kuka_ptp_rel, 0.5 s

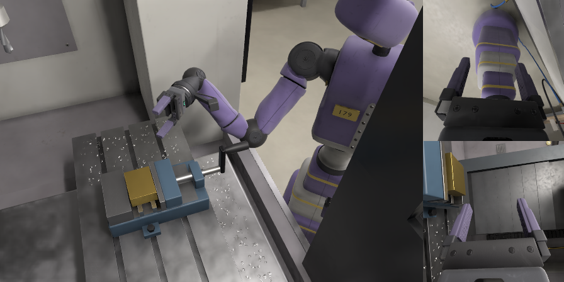R joints 47 13 64 110 48 -93 -138, 391 -415 637, 100 2 0, 0 0 100, 68. L joints 31 21 -50 118 36 -115 62, 272 50 362, 0 0 -100, 0 -100 0, 68. Torso joints 352. Camera 861 -52 1210, -61 -29 -74, -44 90 0

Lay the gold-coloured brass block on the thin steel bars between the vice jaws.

R: PTP_REL {A1 -0.03, A2 0.15, A3 -0.02, A4 0.50, A5 0.12, A6 -0.38, A7 0.50}
